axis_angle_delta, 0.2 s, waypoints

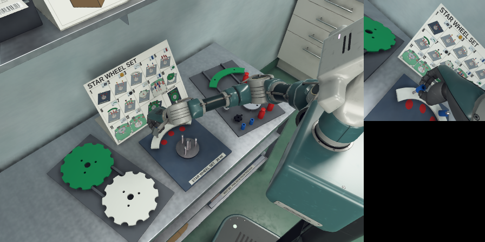R 579 -83 866, 5 0 -100, 98 -18 5, 10, tips 15 35 124, 24 61 125, 6 59 125, -10 43 55, -22 42 51. Base. Camera 147 420 1812, 31 -51 -80, -85 -53 1

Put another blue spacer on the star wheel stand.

position: 0.0 -0.1 -0.4; rotation: -0.77 0.36 -0.53 0.1; gripper: 0.0; thumb: 0.2 1.0 -0.3; index: -0.2 -0.8 -0.3; middle: 0.0 -0.2 -0.1; ring: 0.0 0.0 0.0; little: 0.0 0.0 0.0
